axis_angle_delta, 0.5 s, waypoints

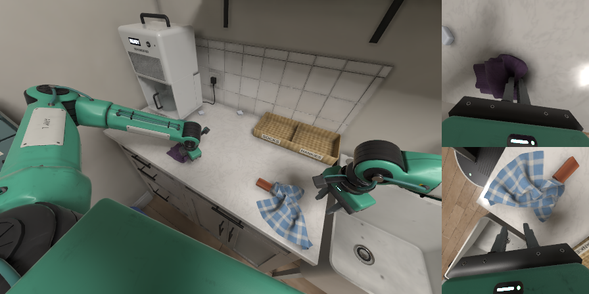R 428 -194 123, 1 1 -100, 79 61 1, 35. L 510 350 20, 18 31 -93, -46 -81 -36, 8. Base. Head 22 46. Camera 128 30 576, 64 26 -72, 37 -93 0

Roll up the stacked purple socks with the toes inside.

right position: 0.1 0.0 0.0
left position: 0.0 1.3 1.9; rotation: -0.83 0.37 0.43 13.4; gripper: 0.4
base: 0.0 0.0 0.0
head: -0.1 0.0
